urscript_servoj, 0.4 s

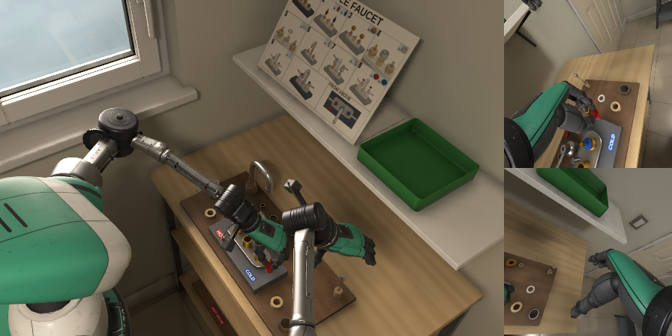R joints 101 17 -87 84 -117 82 -112, 570 27 327, 0 0 -100, 100 0 0, 96, tips 15 -12 123, 21 106 124, 4 106 125, -13 107 122, -28 104 102. L joints 79 65 -90 118 59 -48 33, 470 164 152, 0 -1 -100, -87 50 0, 6, tips 15 -35 124, 24 -56 126, 6 -56 125, -10 -41 57, -22 -41 52. Torso joints 302. Base. Camera 195 -479 1237, 22 65 -73, 95 -31 2
servoj([1.7691, 0.2987, -1.5101, 1.4695, -2.0497, 1.4284, -1.9512]) # right
rq_move(0) # right
set_thumb([0.015, -0.012, 0.123]) # right
set_index([0.021, 0.106, 0.124]) # right
set_middle([0.004, 0.106, 0.125]) # right
set_ring([-0.013, 0.107, 0.122]) # right
set_little([-0.028, 0.104, 0.102]) # right
servoj([1.3734, 1.1380, -1.5700, 2.0596, 1.0298, -0.8335, 0.5685]) # left
rq_move(240) # left
set_thumb([0.015, -0.035, 0.124]) # left
set_index([0.024, -0.056, 0.126]) # left
set_middle([0.006, -0.056, 0.125]) # left
set_ring([-0.010, -0.041, 0.057]) # left
set_little([-0.022, -0.041, 0.052]) # left
set_torso([0.302])
set_base([0.000, 0.000, 0.0000])

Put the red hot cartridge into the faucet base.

servoj([1.3458, 1.2955, -1.5118, 2.1928, 0.8255, -1.0529, 1.0548]) # left
rq_move(255) # left
set_thumb([0.015, -0.045, 0.121]) # left
set_index([0.023, -0.050, 0.124]) # left
set_middle([0.006, -0.051, 0.123]) # left
set_ring([-0.010, -0.044, 0.055]) # left
set_little([-0.022, -0.042, 0.051]) # left
set_base([0.000, 0.000, -0.0001])
